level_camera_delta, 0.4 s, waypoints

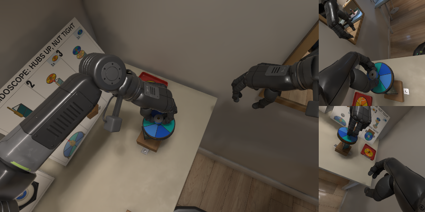R 233 448 266, 0 100 0, -83 0 56, 33, tips 15 23 124, 23 71 126, 6 70 125, -10 40 66, -22 39 60. L -7 487 233, -1 100 0, -100 -1 -7, 18, tips 16 -30 124, 24 -64 125, 6 -63 125, -10 -42 56, -22 -42 51. Base. Camera 691, -1 87 49, 100 1 0

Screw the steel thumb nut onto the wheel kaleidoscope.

R500501500500500500499t500500500i500500500m500500500r500499499l500500500 L502500501499595500484t500486496i499507498m500505498r500499500l500500500 B500500500
